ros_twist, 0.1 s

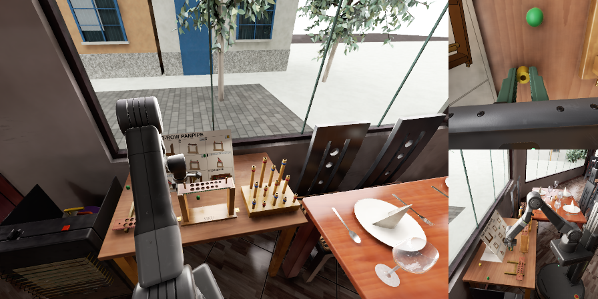R 548 -177 17, 0 0 -100, -94 35 0, 17. Base. Camera -92 -45 766, 70 -41 -59, -51 -86 0

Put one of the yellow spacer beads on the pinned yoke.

twist: {linear: {x: 0.004, y: -0.002, z: 0.041}, angular: {x: 0.00, y: 0.00, z: 0.00}}
gripper: {position: 0.007}
cmd_vel: {linear: {x: 0.000, y: 0.000}, angular: {z: 0.00}}
